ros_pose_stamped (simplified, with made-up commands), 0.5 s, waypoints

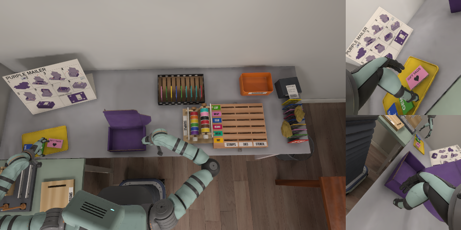R 420 -143 907, -2 -15 -99, 15 98 -15, 26, tips 13 20 104, 17 59 105, 3 58 105. L 402 461 907, 0 0 -100, -99 11 0, 70, tips 12 2 104, 18 -80 105, 3 -80 106. Base. Camera 220 -280 2206, 27 0 -96, -2 -100 -1
right_pose: {position: {x: 0.4198, y: -0.1435, z: 0.9073}, orientation: {x: -0.077, y: -0.994, z: 0.077, w: 0.004}}
right_gripper: {position: 0.0262}
right_thumb: {thumb_x: 0.0130, thumb_y: 0.0198, thumb_z: 0.1043}
right_index: {index_x: 0.0172, index_y: 0.0588, index_z: 0.1050}
right_middle: {middle_x: 0.0034, middle_y: 0.0583, middle_z: 0.1051}
left_pose: {position: {x: 0.4025, y: 0.4609, z: 0.9067}, orientation: {x: 0.666, y: -0.746, z: -0.002, w: 0.000}}
left_gripper: {position: 0.0703}
left_thumb: {thumb_x: 0.0124, thumb_y: 0.0025, thumb_z: 0.1043}
left_index: {index_x: 0.0177, index_y: -0.0804, index_z: 0.1052}
left_middle: {middle_x: 0.0034, middle_y: -0.0803, middle_z: 0.1056}
base: {forward: 0.0000, left: 0.0000, turn_left: 0.000}

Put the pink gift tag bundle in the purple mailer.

right_pose: {position: {x: 0.3897, y: -0.1433, z: 0.9073}, orientation: {x: -0.077, y: -0.994, z: 0.077, w: 0.005}}
right_gripper: {position: 0.0265}
right_thumb: {thumb_x: 0.0131, thumb_y: 0.0197, thumb_z: 0.1043}
right_index: {index_x: 0.0177, index_y: 0.0593, index_z: 0.1055}
right_middle: {middle_x: 0.0034, middle_y: 0.0582, middle_z: 0.1052}
left_pose: {position: {x: 0.4028, y: 0.4609, z: 0.9066}, orientation: {x: 0.666, y: -0.746, z: -0.002, w: 0.000}}
left_thumb: {thumb_x: 0.0125, thumb_y: 0.0024, thumb_z: 0.1043}
left_index: {index_x: 0.0177, index_y: -0.0806, index_z: 0.1052}
left_middle: {middle_x: 0.0034, middle_y: -0.0805, middle_z: 0.1056}
base: {forward: 0.0302, left: 0.0000, turn_left: 0.000}
